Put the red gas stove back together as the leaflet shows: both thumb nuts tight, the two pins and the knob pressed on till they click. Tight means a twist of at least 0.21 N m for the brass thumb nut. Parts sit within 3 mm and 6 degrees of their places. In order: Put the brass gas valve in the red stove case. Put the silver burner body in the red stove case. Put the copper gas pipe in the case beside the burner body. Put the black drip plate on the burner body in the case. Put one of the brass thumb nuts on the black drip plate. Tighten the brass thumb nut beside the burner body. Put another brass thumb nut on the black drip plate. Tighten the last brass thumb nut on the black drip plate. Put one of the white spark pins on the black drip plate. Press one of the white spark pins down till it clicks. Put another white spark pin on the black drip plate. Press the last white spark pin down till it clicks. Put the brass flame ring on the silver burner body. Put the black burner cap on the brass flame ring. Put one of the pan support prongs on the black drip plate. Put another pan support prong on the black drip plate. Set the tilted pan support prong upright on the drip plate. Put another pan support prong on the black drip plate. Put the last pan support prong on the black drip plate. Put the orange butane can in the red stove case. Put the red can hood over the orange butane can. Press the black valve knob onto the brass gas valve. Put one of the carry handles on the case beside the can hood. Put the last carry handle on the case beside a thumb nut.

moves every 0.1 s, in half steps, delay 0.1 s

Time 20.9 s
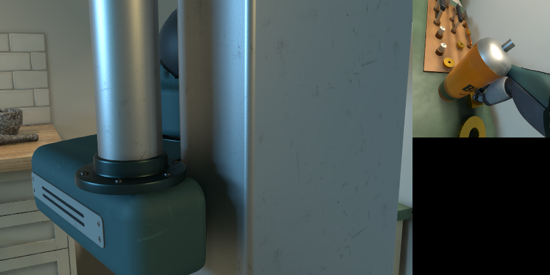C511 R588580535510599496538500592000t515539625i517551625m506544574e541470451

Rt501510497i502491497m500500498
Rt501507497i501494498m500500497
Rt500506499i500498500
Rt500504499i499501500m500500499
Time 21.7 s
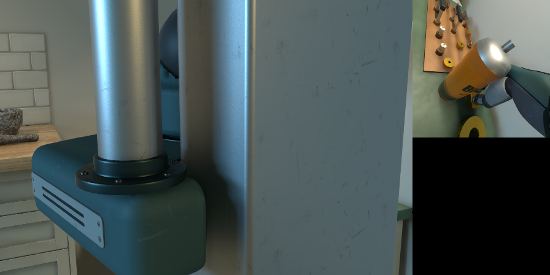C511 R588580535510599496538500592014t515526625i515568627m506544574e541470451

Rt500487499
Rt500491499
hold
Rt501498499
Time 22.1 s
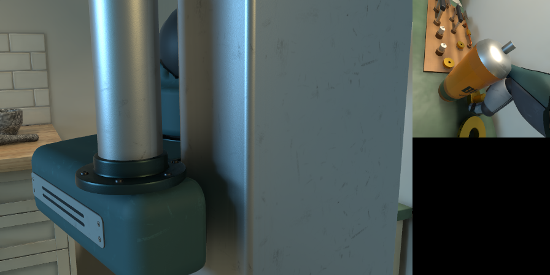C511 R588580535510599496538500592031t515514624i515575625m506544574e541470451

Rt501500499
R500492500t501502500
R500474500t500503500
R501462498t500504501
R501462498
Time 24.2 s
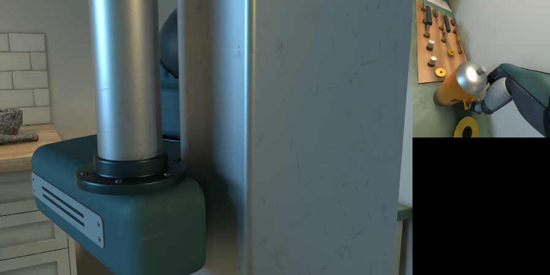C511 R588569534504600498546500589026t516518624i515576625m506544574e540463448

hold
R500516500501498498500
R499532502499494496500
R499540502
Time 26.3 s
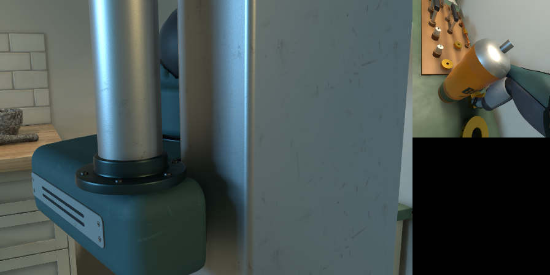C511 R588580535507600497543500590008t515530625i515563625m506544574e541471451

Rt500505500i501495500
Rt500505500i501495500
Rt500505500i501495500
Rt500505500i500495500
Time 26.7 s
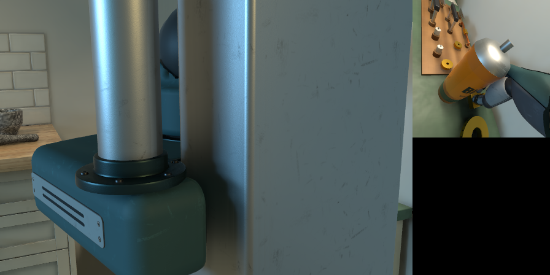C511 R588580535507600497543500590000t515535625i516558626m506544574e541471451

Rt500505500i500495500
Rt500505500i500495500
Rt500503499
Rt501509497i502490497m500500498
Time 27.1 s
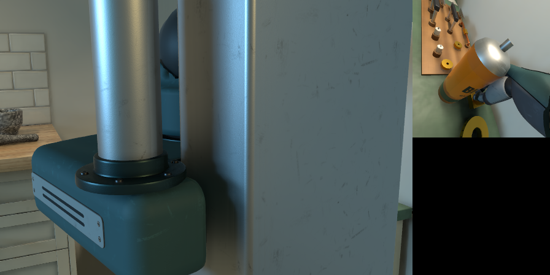C511 R588580535507600497543500590000t515540625i516552626m506544574e541471451

Rt502516494i503484494m500500497
Rt502520492i503481492m500500497
Rt502516494i502486494m500500497
Rt501513496i500489496m500500497
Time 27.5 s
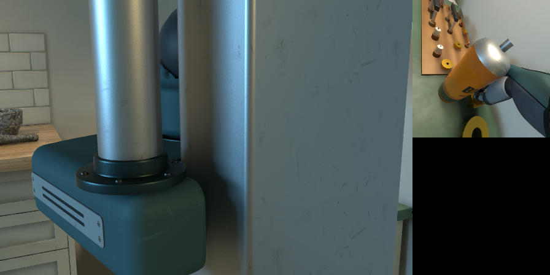C511 R588580535507600497543500590000t515541624i520550625m506544571e541471451

Rt501504498i498497498m500500499
Rt500488500i496510500m500500503
Rt500478500i497523500m500500505
Rt501478500i498523501
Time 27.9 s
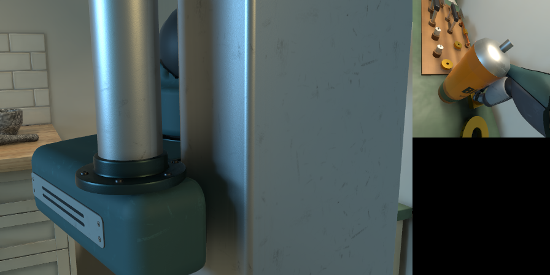C511 R588580535507600497543500590004t515532624i517558626m506544572e541471451

Rt501481499i499517499
Rt501488499
Rt500493499i500502499
hold
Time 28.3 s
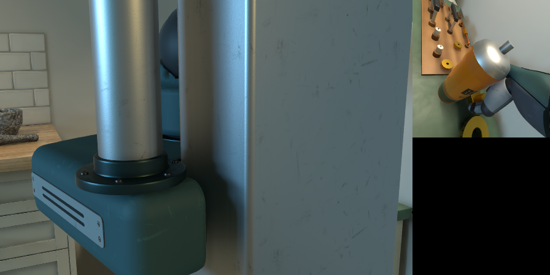C511 R588580535507600497543500590032t516513624i515575625m506544574e541471451

Rt499500500
Rt500502500
Rt500503500
Rt500504501
Rt500504501
Rt500504501
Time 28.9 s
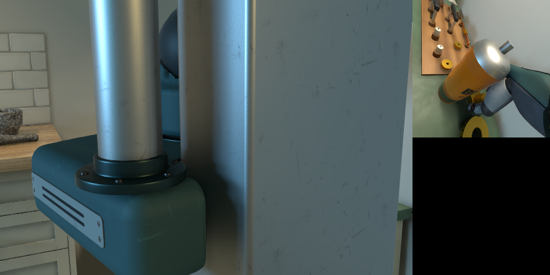C511 R588580535507600497543500590029t515516624i515575625m506544574e541471451

Rt500503500
Rt500503500
Rt499502500
R500496500
R500480500
R500464500
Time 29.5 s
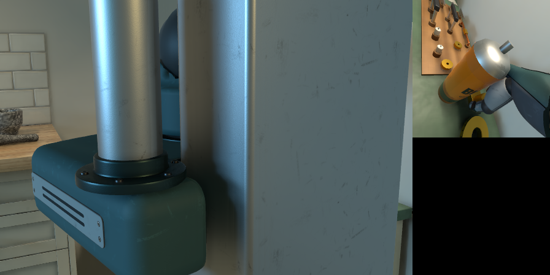C511 R588580535506600497543500590025t515520624i515575625m506544574e541469451

R501460498
R501464498t500499500
R500480500
hold
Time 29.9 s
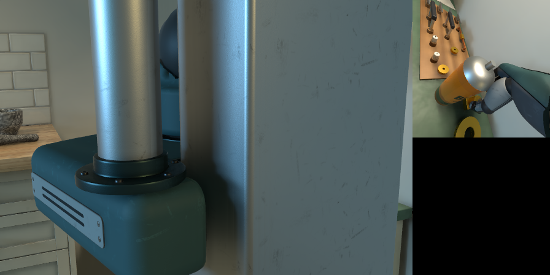C511 R588572535507600497543500590025t515519624i515575625m506544574e540464449

R500500500
hold
R503498499
R510494495499498497500
R520490492497496495500
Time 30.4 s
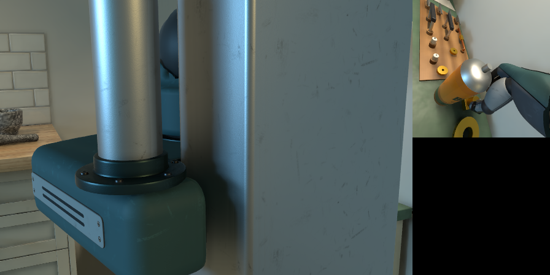C511 R588571534507600497543500590026t514519624i515575625m506544574e540464449

R522488490497496495500
R520490492
R512494495499498497500
hold
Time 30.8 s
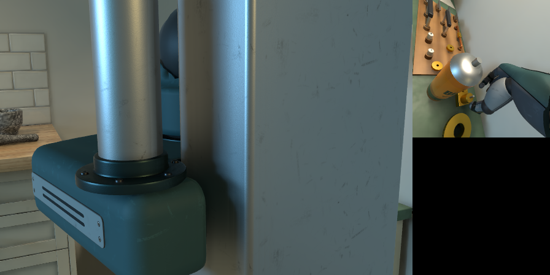C511 R593569533510599495541500591026t514519624i515575625m506544574e541463448

hold
hold
R501516498
R500532500
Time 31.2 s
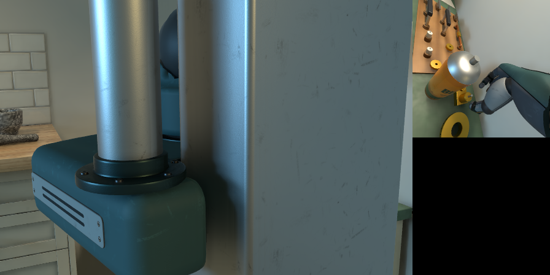C511 R593570532511599495540500592026t514519624i515575625m506544574e542464448

R502538501
R500536500
R499534497
R500526500
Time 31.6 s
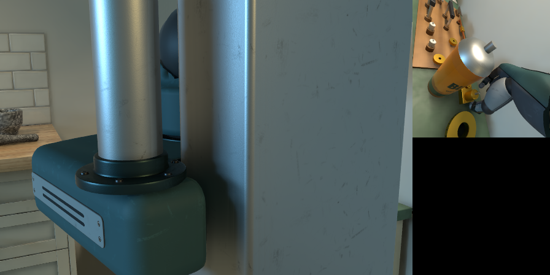C511 R593578532511599495540500592026t514519624i515575625m506544574e543470449

R500516500
hold
hold
Rt501505500i500496500
hold
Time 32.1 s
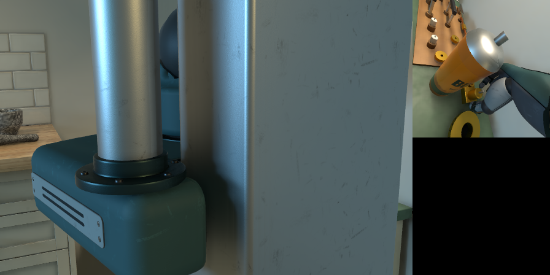C511 R593580532511599495540500592024t515520624i515574625m506544574e543471450

Rt501505500i500496500
Rt500504500i500497500
Rt500504500i500497500
Rt500504500i500497500
Rt500504500i500497500
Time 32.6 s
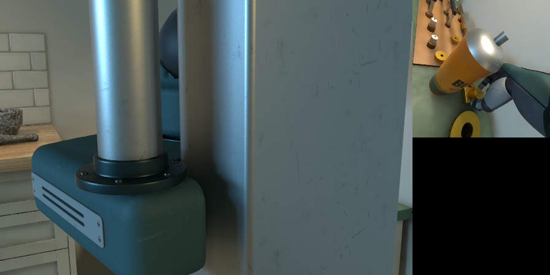C511 R593580532511599495540500592016t515526624i516569625m506544574e543471450

Rt500504500i500497500
Rt500504500i500501500
Rt499500500i499500500
Rt500506498i500493498m500500499
Rt501512496i501487497m500500497
Rt501509497i501491498
Rm500500497
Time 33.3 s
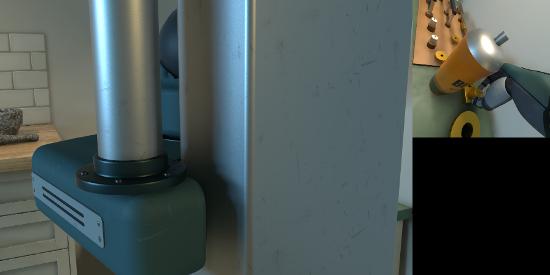C511 R593580532511599495540500592010t515531624i515567625m507544571e543471450

Rt501509498i502491498m500500497
Rm500500497
Rt500510498i501490498m500500497
R500496500t501511497m500500497
R500480500i501489497m500500497
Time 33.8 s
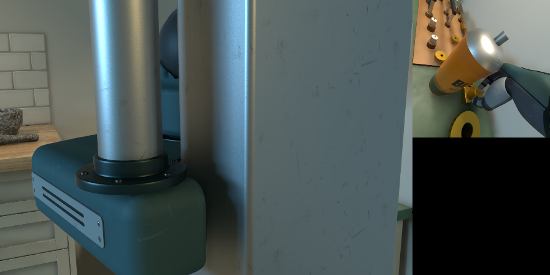C511 R593580532511599495540500592010t515531624i515566625m507544567e543471450

R501460496t501512497i502488497m500500497
R506446475500504500500t501513496i502487496m500500497
R512440451500506500500t501514496i502486496m500501498
R515438433500508500500t501516495i502484495
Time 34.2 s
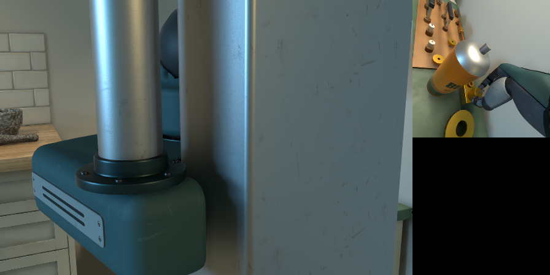C511 R594572529511599495542500591009t515531624i515566625m507544564e542461446

R517442428500510500500t501518494i502483495
R518446426499510502500i503483495
R518450432497510501500
R516460444497508501500
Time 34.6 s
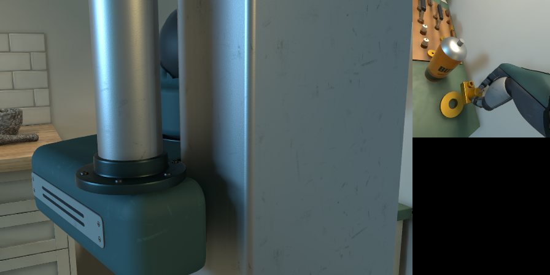C511 R598559514510599495548499588009t515531624i515566625m507545563e542446436

R510472461
R506486481500502500500
R502496492
R501498498
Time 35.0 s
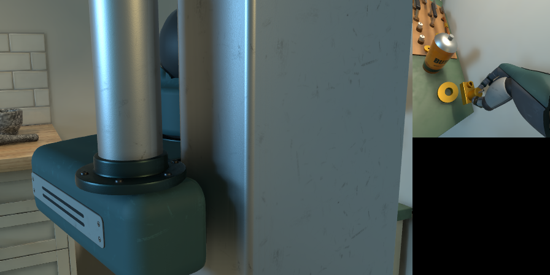C511 R599555507510599494551500586009t515532624i516566625m507545563e541443433

hold
hold
R500498500500500500500
B496500503
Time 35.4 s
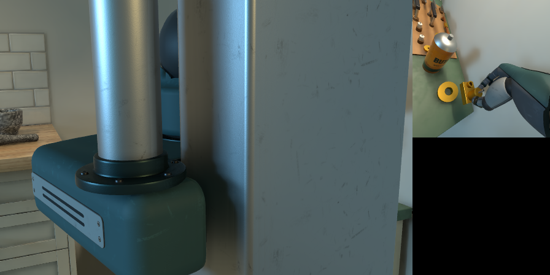C511 R599555507510599494551500586009t515532624i516566625m507545563e541442433

B485500512
B470499525
R501498496t503517495 B456499536
B448498541
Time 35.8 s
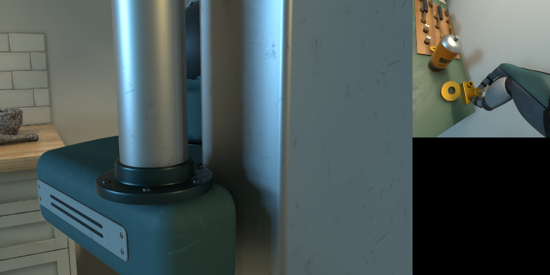C511 R597555505510599495546500589009t515532624i516566625m507545563e543443429

B446498544
B450498541
B458499534
B471499524
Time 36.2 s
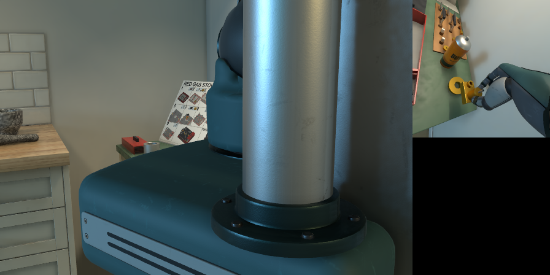C511 R594554498511599496533500594009t516532624i516566625m507545563e552443414

B487500512
R497500503 B504500507
B518500514
B531501527
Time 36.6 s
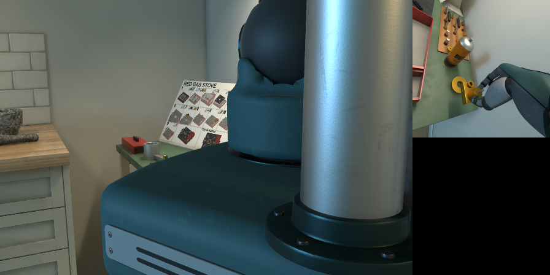C511 R592555498511599497531500595009t516532624i516566625m507545563e552443413

B542502538
B551502544
R497498501 B558503548
R498498499 B562503552
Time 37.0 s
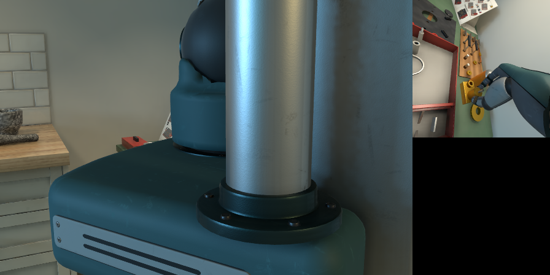C511 R558555515511599498520500598009t516532624i516566625m507545563e531443424

B563503551
B561503549
B556503546
B548502539
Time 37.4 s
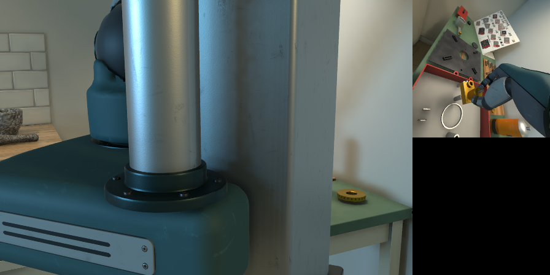C511 R502555534512599500502500600009t516532624i516566625m507545563e488443441

B538502530
R503498499 B527501521
B514501510
R504498499
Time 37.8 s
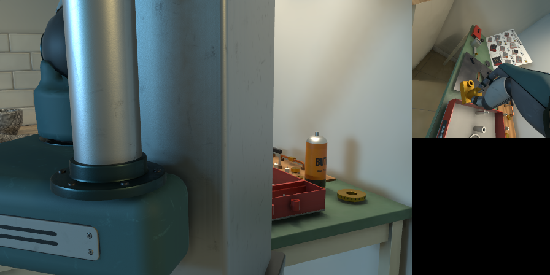C511 R479555539512599500496500600009t516532624i516566625m507545563e472443445

hold
hold
hold
R509498480500502500500 B500500500
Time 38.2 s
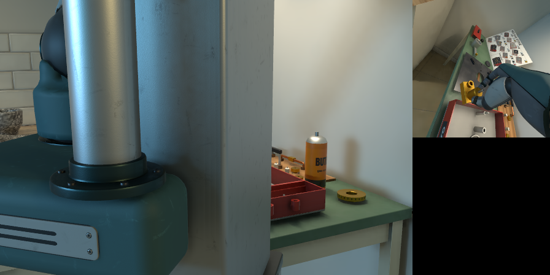C511 R480555538512599500496500600009t516532624i516566625m507545563e472443445

R522498457502506501500
R534498435501510503500
R538500420501514503500
R543500411501514503500
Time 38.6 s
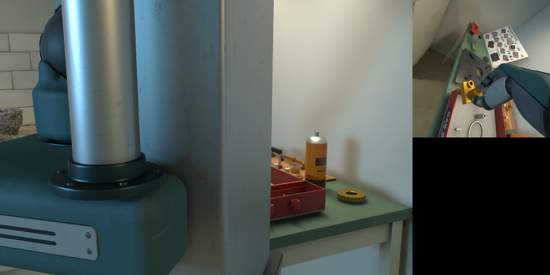C511 R487555526510599501503499600009t516532624i516566625m507545563e475436439

R547498408501516503500
R549498407501516503500
R549500407501518503500
R548500408501518503500
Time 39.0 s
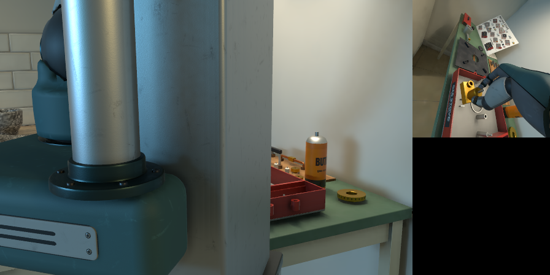C511 R497554506509600502516497599009t516532624i516566625m507545563e479429429

R548500408501520503500
R549500407501520503500
R548502408502520501500
R547512414502520501500
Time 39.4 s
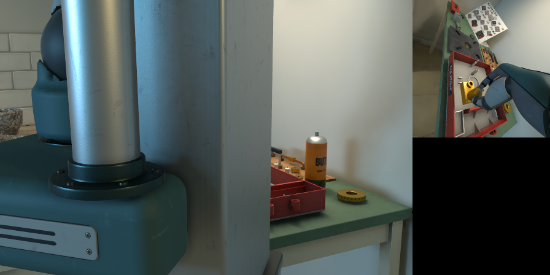C511 R506555486508600503531495595009t516532624i516566625m507545563e482424421

R541524425499518502500
R528534452499512502500
R515536480500506500500
R506524494
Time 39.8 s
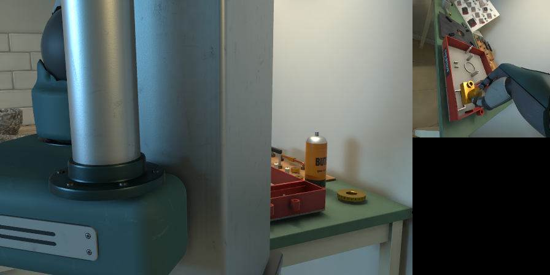C511 R512560475507600502540495592009t516532624i516566625m507545563e487425421

hold
hold
hold
R501520503499496497500
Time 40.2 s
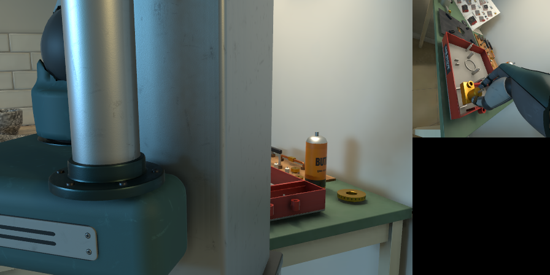C511 R512562475507600502540495592009t516532624i516566625m507545563e488427423

R501540503497494495500
R499544502497494495500
R499538502499494496500
R497522501
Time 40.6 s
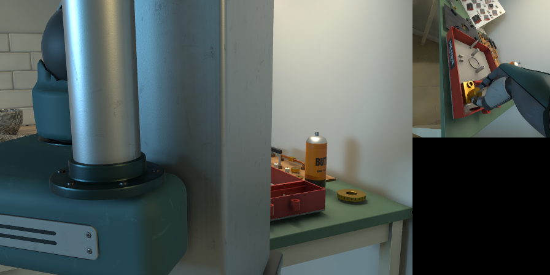C511 R513571475511599501536495593009t516532624i516566625m507545563e492434430

hold
R500498500
Rt501516495i502482494
hold
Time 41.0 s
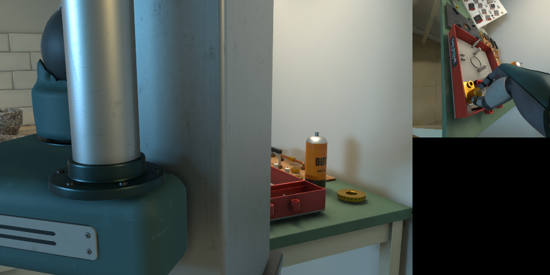C511 R513572476511599501535495593009t516532624i516566625m507545563e492434431

hold
hold
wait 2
R497504501498496499500
R496512501496494499500
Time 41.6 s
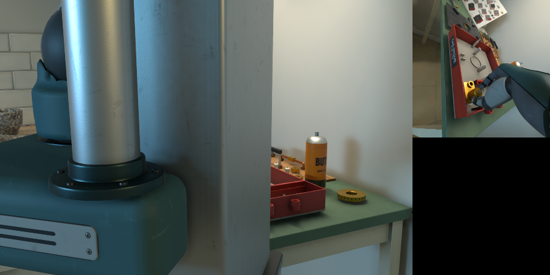C511 R513572476511599501535495593009t516531624i515566625m507545563e492434431

R496516501
R498518499
R500516500
R500514500
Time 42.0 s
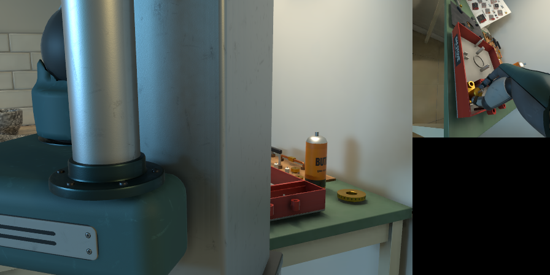C511 R512576476512599500533496594009t516531624i515566625m507545563e493438434

R498508499
R498504499
hold
hold
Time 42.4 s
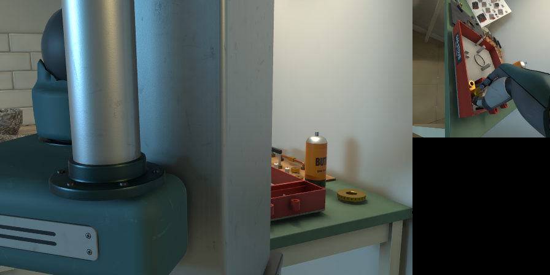C511 R512577476512599500533496594009t515531624i515566625m507545563e494438434

Rt501509498i502491498
Rt500501500i500500501
Rt500498500i500502500
Rt500497500i500503500
hold
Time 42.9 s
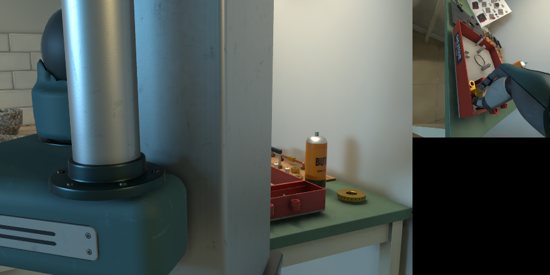C511 R512577476512599500533496594012t514530625i515568626m507545563e494439435

hold
Rt501498500
Rt501497500
Ri500498500
hold
R501492498t502496500
R501474498i500498499
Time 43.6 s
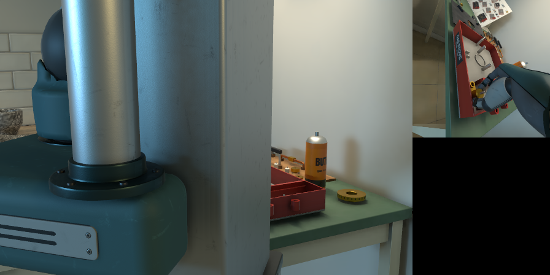C511 R512577476512599500533496594014t514528624i515569625m507545563e493438434

R501460498
R498460499t500498501m500500502
R500472500i500501500m500499505
R500486500i500502501m500500506
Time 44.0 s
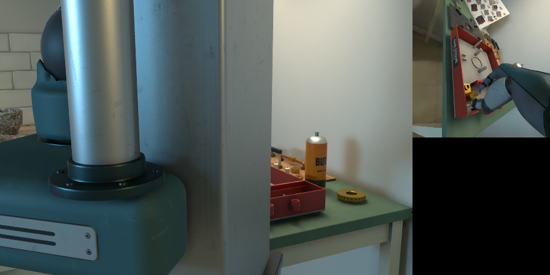C511 R512570476512599500533496594017t516524624i515567624m507545564e491432429

hold
R500500500m500501504
hold
Rt499499500i500502500m499500502
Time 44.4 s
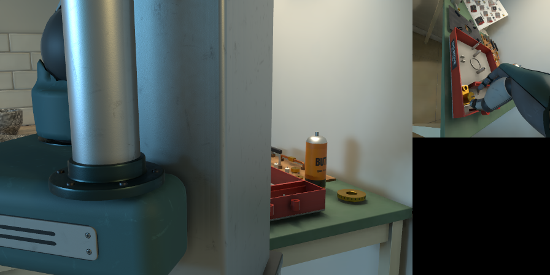C511 R512569476512599500533496594018t516524625i515569625m507545570e490431428

Rt499492501i501511502m499499511
Rt499479501i502523501m498511536
Rt500470499i504529499m498542550
Rt501472497i502524497m498557540
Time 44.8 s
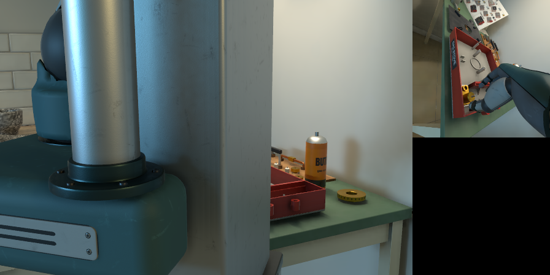C511 R512569476512599500533496594042t515510626i516587627m505548597e490431428

Ri504514497m500548517
Rm500525502
Rm500510499
hold
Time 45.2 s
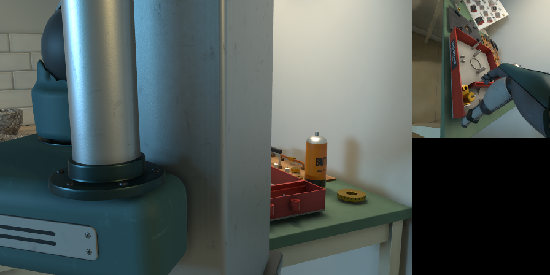C511 R512569476512599500533496594096t516488623i520603625m504602626e490431428

R500492500t500511501i500491500m500489500
R500478500
R500476500t499508501i500495500m500496500
Rm500500499
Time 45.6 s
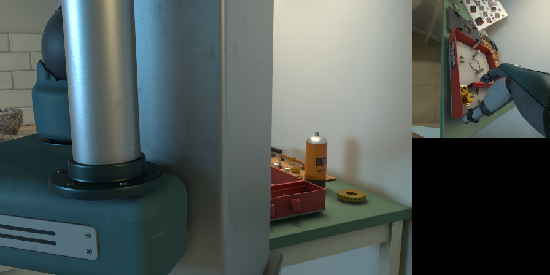C511 R512566476512599500533496594082t516498624i521594626m504595626e489429426

Rt500506501i500498500m500498500
Rt500502500i501498500
Rt500506500i500497500m500498500
Rt500501500i500499500m500499500 B500500498
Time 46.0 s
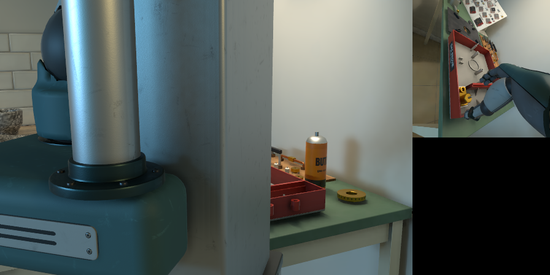C511 R512565476512599500533496594077t515501625i521593626m504594625e489429425

Rt500508500i500495500m500496500 B500500494
Rt500497500i500501500m500499500 B500500491
Rm500501500
B503500494
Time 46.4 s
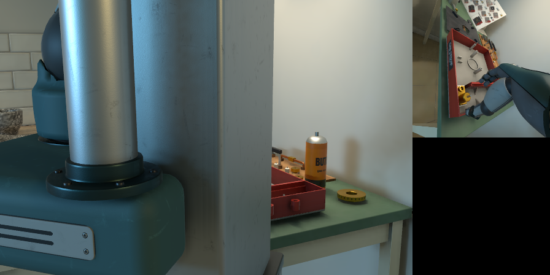C511 R514565475512599500534496594073t515504625i521591626m504592625e490429425

B507500488
B512500480
R500498500 B517500472
B522499464
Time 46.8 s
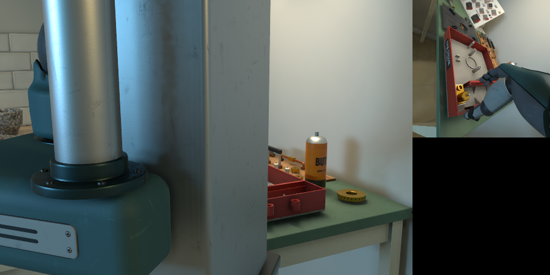C511 R515565475512599499538496592078t515501625i521593626m504593625e488429426

R500500500 B526499456
B530499451
B534498444
R500500500 B537498437
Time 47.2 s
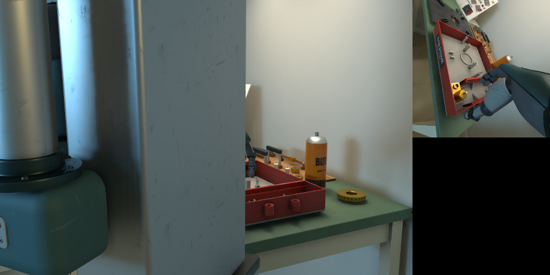C511 R517565474511599498551496586078t515501625i521593626m504593625e484429429

B540497434
B543497430
R500500500500502500500 B545497426
B547497423
